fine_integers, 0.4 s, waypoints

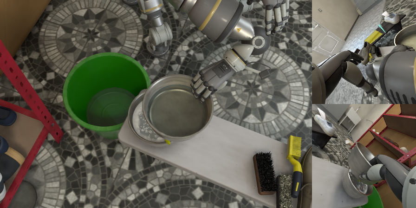R 607 -212 144, 5 -40 -91, 23 -89 40, 0, tips 13 38 105, 18 48 106, 2 48 105, -11 50 101, -22 57 91. L 542 -51 334, 0 0 -100, -100 0 0, 81, tips 13 10 103, 18 -89 104, 3 -89 105, -11 -90 102, -24 -88 86. Camera 971 -497 1052, -40 16 -90, 40 92 -1
60686,-21161,14438,27069,3231,-25,0,1327,3847,10479,1796,4829,10569,179,4815,10523,-1076,4989,10149,-2245,5678,9148,54183,-5117,33431,22208,-22218,-11,8060,1263,1029,10332,1774,-8899,10427,336,-8948,10526,-1055,-9013,10209,-2367,-8785,8576

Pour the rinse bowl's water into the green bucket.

58606,-24347,14628,27106,-842,-914,0,1959,8043,7498,1561,2341,9269,412,3595,9958,-1038,4714,10027,-2291,5684,9142,54162,-5112,33458,22210,-22220,-2,8060,1263,1029,10332,1774,-8899,10427,336,-8948,10526,-1055,-9013,10209,-2367,-8785,8576
